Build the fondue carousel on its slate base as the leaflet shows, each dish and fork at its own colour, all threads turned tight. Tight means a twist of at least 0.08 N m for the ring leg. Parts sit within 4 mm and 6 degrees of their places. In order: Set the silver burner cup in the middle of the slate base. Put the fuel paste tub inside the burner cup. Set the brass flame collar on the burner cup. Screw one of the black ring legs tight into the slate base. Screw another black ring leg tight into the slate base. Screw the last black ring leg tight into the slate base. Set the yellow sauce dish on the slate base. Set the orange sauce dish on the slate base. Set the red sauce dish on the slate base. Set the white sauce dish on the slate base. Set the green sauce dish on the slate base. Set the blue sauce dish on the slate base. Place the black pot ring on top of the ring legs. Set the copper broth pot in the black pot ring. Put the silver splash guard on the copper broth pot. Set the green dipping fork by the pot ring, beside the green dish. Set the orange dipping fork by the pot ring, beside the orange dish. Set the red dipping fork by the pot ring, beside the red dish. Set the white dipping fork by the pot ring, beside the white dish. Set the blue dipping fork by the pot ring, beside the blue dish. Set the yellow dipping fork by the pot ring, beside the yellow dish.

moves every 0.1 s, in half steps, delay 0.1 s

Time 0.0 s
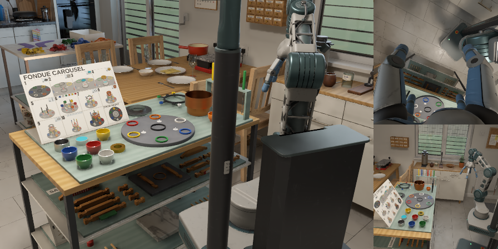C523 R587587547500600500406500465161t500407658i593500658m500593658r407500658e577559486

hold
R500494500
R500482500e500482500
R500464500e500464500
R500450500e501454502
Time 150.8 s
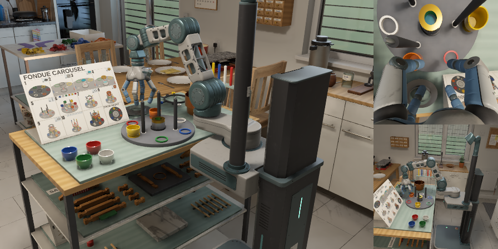C523 R443636648502599489401503513077t500452657i548500657m500548657r452500657e497551614

R435502389510500502500
R447506381510500502500
R450506380510498502500
R454504378508498503500
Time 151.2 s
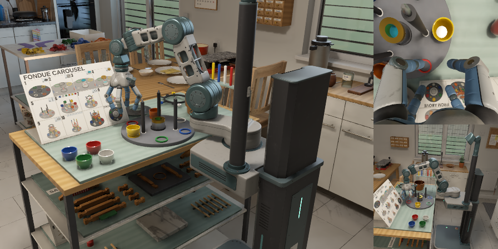C523 R430637625501600496401501513077t500452657i549500657m500548657r452500657e491549600

R456502377507498501500
R454502378504498500500
R454504378503498501500
R455508380500498500500
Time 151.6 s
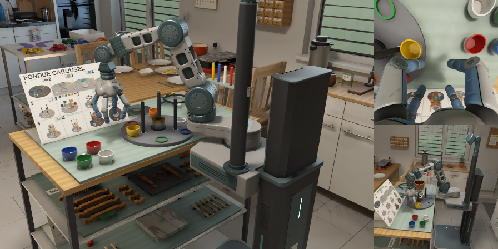C523 R420637600500600500401500511077t500452657i549500657m500548657r452500657e487549586

R456512381
R459524393
R466532412
R479534443
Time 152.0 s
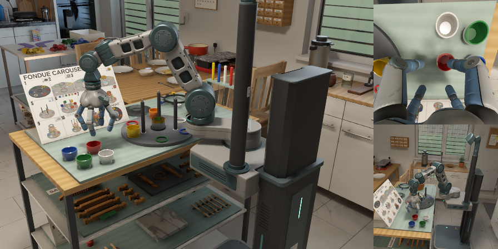C523 R411641576501600500401501511077t500452657i549500657m500548657r452500657e480551574

R489532472
R497522490
R498514496
hold
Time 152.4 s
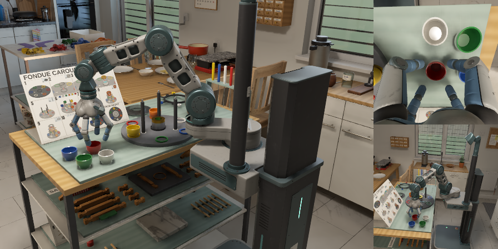C523 R409647570501600500401500511077t500452657i549500657m500548657r452500657e476554570

hold
hold
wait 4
R501506502
R501514502
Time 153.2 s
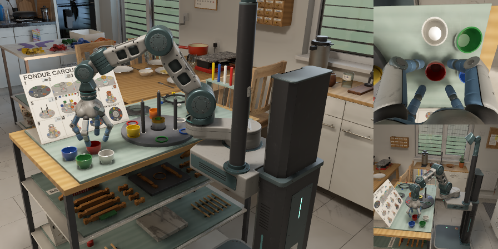C523 R409647570500600500401500510077t500452657i549500657m500548657r452500657e475554571

R503526501
R502534499t500505500i494500500m500494500r506500500
R500530500501498502500t500512500i488500500m500488500r512500500
R500520500r512500500
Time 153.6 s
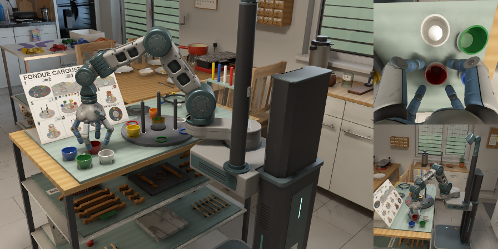C523 R409652570500600500401500510076t500453657i548500657m500548657r452500657e474555571

R502510499t500512500i488500500m500488500r512500500
Rt500511500i488500500m500488500r512500500
R500500500t500505500i496500500m500499500r512500500
Rt500502499i496500498m500495498r504500498
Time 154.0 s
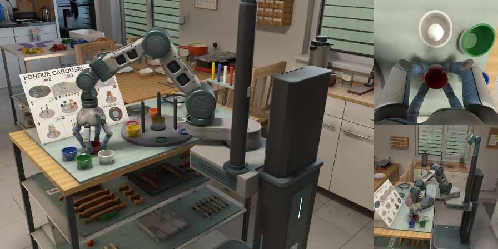C523 R409655570500600500400500510052t500465658i536500658m500536658r465500658e473555571

Rt500507496i488500495m500487495r511500495
Rt500512495i481500492m500480492r517500492
Rt500512495r518500492
Ri481500493
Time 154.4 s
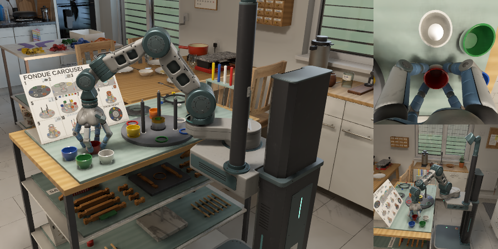C523 R409655570500600500400500510051t500466657i536500657m500536657r466500658e473555571

Ri482500493
hold
hold
R501490502
R504480507e507494496
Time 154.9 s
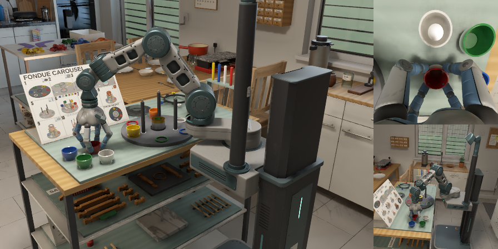C523 R409655570500600500400500510051t500466657i535500657m500535657r466500657e473555571

R510472529
R519470553
R529472586
R536478607
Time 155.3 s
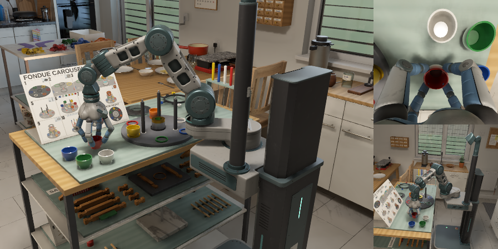C523 R411650576499600500400499509051t500466657i535500657m500535657r466500657e477553572

R539484617499496498500
R543488619499492498500
R548488617500490500500
R555484613500490500500
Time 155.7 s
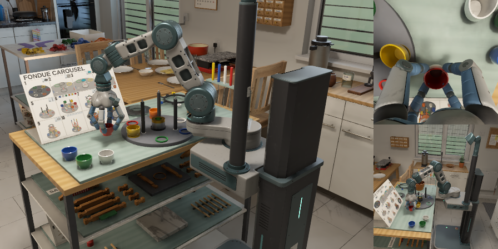C523 R419646599500600500400500507051t500466657i535500657m500535657r466500657e483551584

R561484611502492499500
R563486607502492499500
R557496595
R550506580500498500500
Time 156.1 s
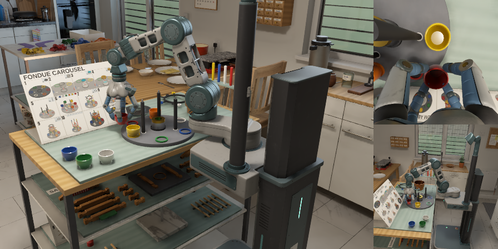C523 R431643622500600500400500500051t500466657i535500657m500535657r466500657e491548595

R533518555
R518522531
R507518510
R501512502
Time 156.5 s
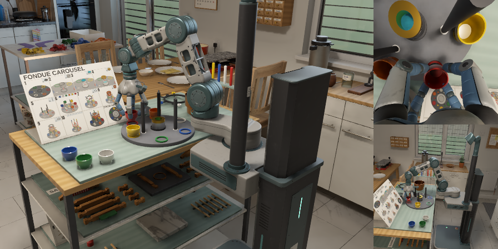C523 R438646634499600500400499499051t500466657i535500657m500535657r466500657e494549601

hold
hold
R500500500
hold
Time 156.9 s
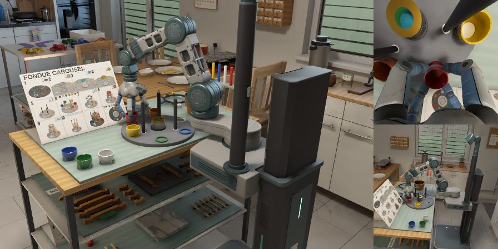C523 R439648635500600500400500499051t500466657i535500657m500535657r466500657e494549602

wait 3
R500504500
R500508500
R500512500
R500512500
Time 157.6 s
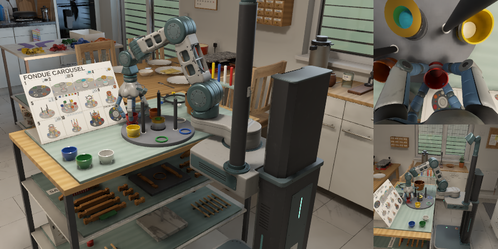C523 R439649635500600500400500499051t500466657i535500657m500535657r466500657e493549602

R500510500
R500506500
R500504500
hold
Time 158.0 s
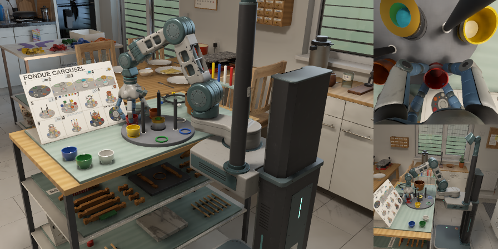C523 R438651635500600500400500499051t500466657i535500657m500535657r466500657e492550602

hold
R500500500t500505498i491500497m500490497r509500497
R500498500t500501500i501500500m500501500r501500500
Rt500498500i502500500m500502500r498500500
Rt500496500i504500500m500504500r496500500
Rt500492500i507500500m500507500r492500500
Rt500492500i507500500r492500500
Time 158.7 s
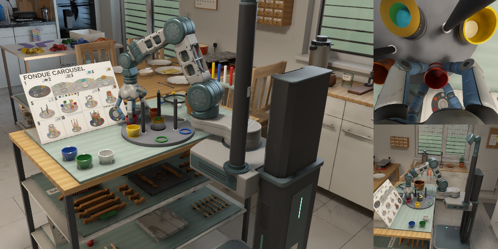C523 R438651635500600500400500499057t500463657i539500657m500538657r463500657e493550602

Rt500495500i504500500r494500500
hold
R500492500
R500480500t500498501i502500500m500502500r498500500
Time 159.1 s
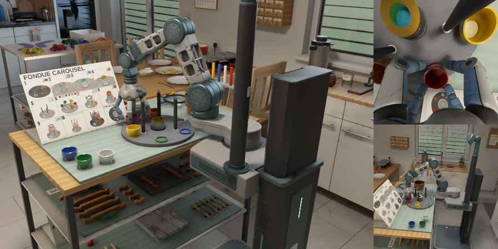C523 R438651635500600500400500499069t500456657i544500657m500544658r456500657e493550602

R492466488t500495501i505500500m500505500r496500500
R479458470m500504500
R459458440500502500500t500497500
R446468413500508500500
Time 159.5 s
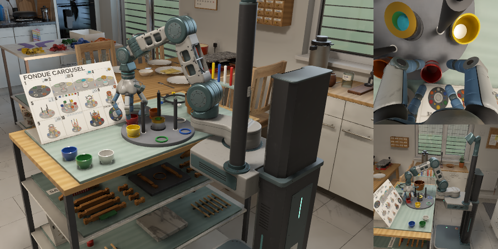C523 R436644631499600500400499499077t500452658i548500657m500548658r453500657e494548600

R447482390500514500500
R458498378500518500500
R477508371500520500500
R491510368500520500500
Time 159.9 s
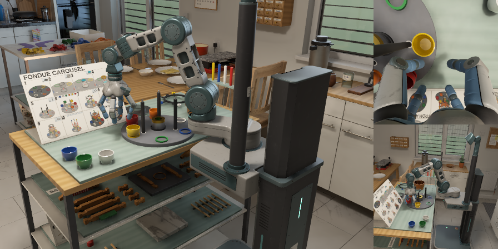C523 R426641608500600501401500510078t500451658i548500657m500548658r452500657e490548589

R500506369500522500500
R502498368498522501500
R500494369497520499500e507494432
R500494369497520499500
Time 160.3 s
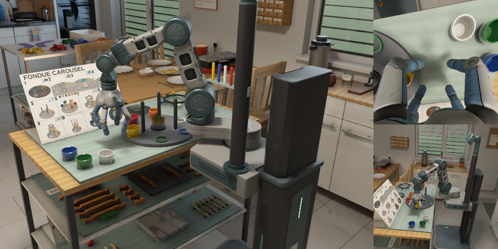C523 R426641580499600501403499525078t500451658i548500657m500548658r452500657e491546576

R499500376500516500500
R499510389500510500500
R500520418
R500528449
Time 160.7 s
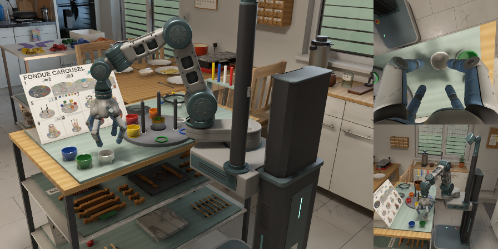C523 R426642556500600501406500535078t500451658i548500657m500548658r452500657e491546563

R500526478
R499518494
hold
R501502502
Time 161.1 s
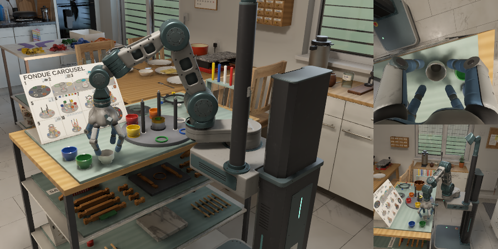C523 R426647551500600500406500535078t500451658i548500657m500548658r452500657e488547559

R501500502500502500500
hold
hold
hold
hold
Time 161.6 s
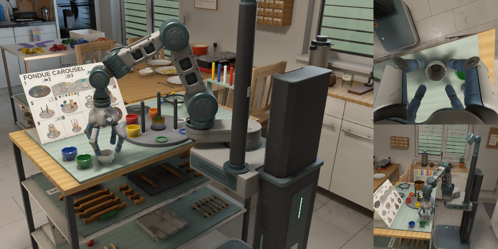C523 R426647551500600500407500536078t500451658i548500657m500548658r452500657e488547559

R500506500
R500514500
R498526501
R498534501498498501500t500506500i494500500m500494500r506500500
R498530501t500512500i488500500m500488500r512500500
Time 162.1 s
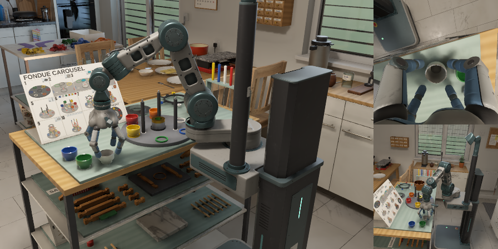C523 R425650551500600500407500536078t500451658i548500657m500548658r452500657e487548559

R500520500t500512500i488500500m500488500r512500500
R502510499t500513500i488500500m500488500r512500500
Rt500513500i488500500m500488500r512500500
Rt500502499i497500499m500497499r503500499
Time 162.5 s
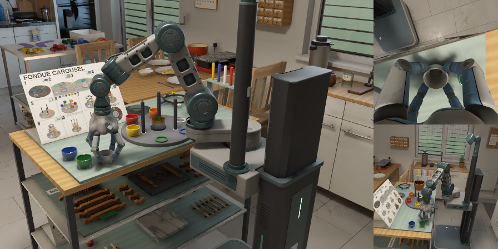C523 R425655551500600500406500535055t500463658i537500658m500537658r463500658e485549559

Rt500506497i491500496m500489496r510500496
Rt500511494i484500493m500482492r517500493
Rt500513495i481500493m500480492r519500493
hold
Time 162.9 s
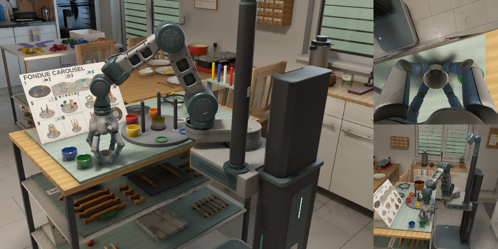C523 R425655551500600500406500535053t500464658i536500657m500536658r464500658e485549559

Rr518500493
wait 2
R501486502
R503470505
R517448521
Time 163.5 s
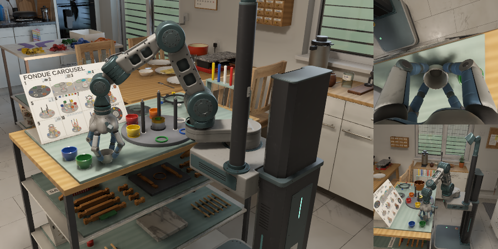C523 R425653551500600500406500535052t500465657i536500657m500536658r464500657e485549559

R536432538
R556424560
R568426576
R575432586
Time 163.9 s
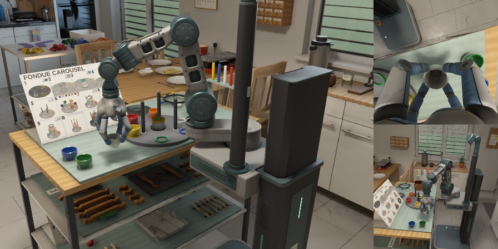C523 R434639560499600500406499535052t500465657i536500657m500536658r464500657e497544564

R580438590
R581444594
R580448597
R578452600
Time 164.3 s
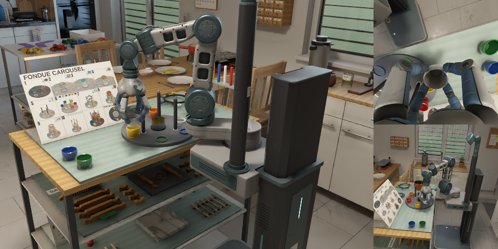C523 R450627579499600499406499535052t500465657i536500657m500536658r464500657e518543571

R577456603
R574460606
R571464610
R566468612e520504513
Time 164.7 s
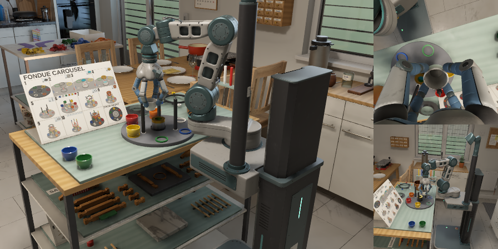C523 R465618600499600499406499535052t500465657i536500657m500536658r464500657e532545574

R563476616501502497500
R562488619501504497500
R563500621502508499500
R565520611502508499500
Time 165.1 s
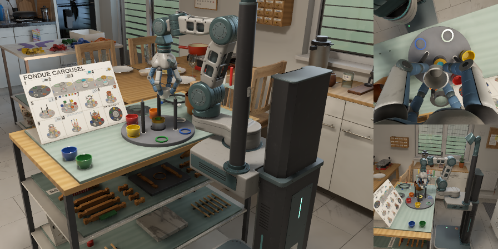C523 R478614624500600499407500536052t500465657i536500657m500536658r464500657e535545578

R564542595502508499500
R557576572
R547602551
R531612527
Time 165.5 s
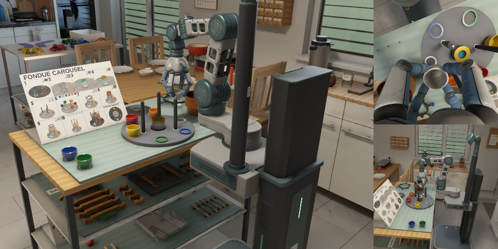C523 R490625642500600499409500540052t500465657i536500657m500536658r464500657e534544586

R518606514
R507580505
R501554502
R500532500
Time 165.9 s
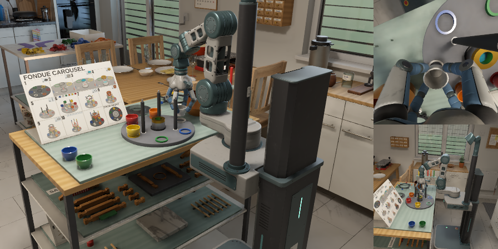C523 R494644645500600499409500541052t500465657i536500657m500536658r464500657e531543594

R499518498
hold
R500502500
hold
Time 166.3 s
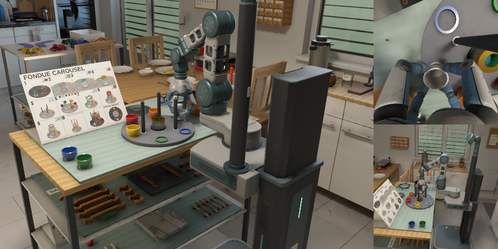C523 R494648644500600500409500540052t500465657i536500657m500536658r464500657e529543596

hold
Rt500511496i482501493m500480492r518501493
Ri482501493r518501493
Ri482501493r518501493
Ri482501493r518501493
Ri482501493r518501493
Ri482501493r518501493
Ri482501493r518501493
R500502500i482501493r518501493
R499508498i482501493r518501493
R499512498i482501493r518501493
R500512500i482501493r518501493
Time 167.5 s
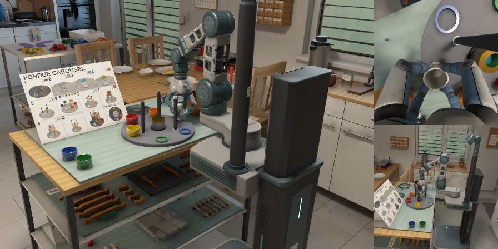C523 R494648644500600500409500540052t500465657i536500657m500536657r464500657e529543596

R500510500i482501493r518501493
R500508500i482501493r518501493
R500504500i482501493r518501493
R500502500i482501493r518501493
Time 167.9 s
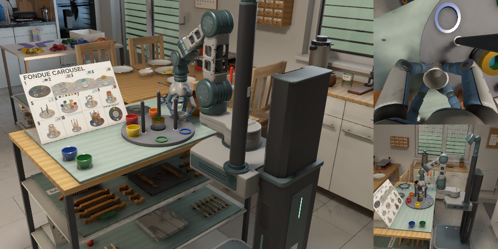C523 R494651644500600500409500540052t500465657i536500657m500536657r464500657e528542597

Ri482501493r518501493
Ri482501493r518501493
Ri482501493r518501493
Ri482501493r518501493
Ri482501493r518501493
Rt500508498i487501496m500485495r514501496
R500500500t500503500i495500499m500495499r505500499
Rt500499500i501500500m500501500r499500500
Rt500497500i503500500m500503500r497500500
R500500500t500495500i505500500m500505500r495500500
Rt500493500i507500500m500507500r493500500
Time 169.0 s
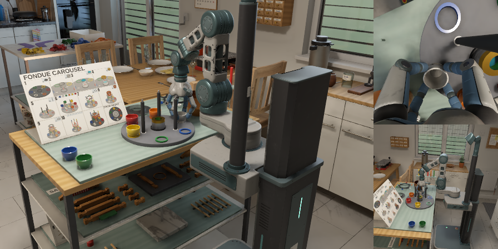C523 R494651644500600500409500540057t500462658i538500657m500538658r462500657e528542597

Ri505500500
Rm500503500r497500500
hold
R500492500
R500478500
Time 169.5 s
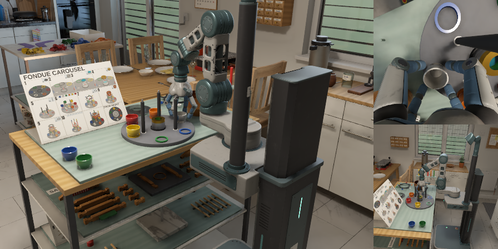C523 R494651644500600500409500540070t500456658i544500657m500544658r456500658e528542597

R500454500t500496500i505500500m500504500r495500500
R497426499
R492400493r496500500
R481382485
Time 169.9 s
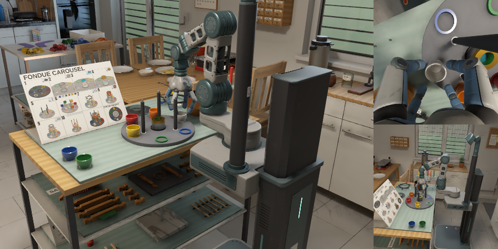C523 R493642644500600500409500541075t500453658i547500657m500546658r453500658e531543592

R465384470
R449398454
R430428434
R417462416
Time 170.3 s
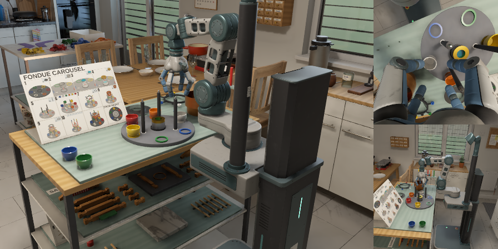C523 R487619639500600500409499541077t500452658i548500657m500548658r452500658e535544584

R412486403
R415496394498496501500
R424498390498494501500
R429500386498492501500
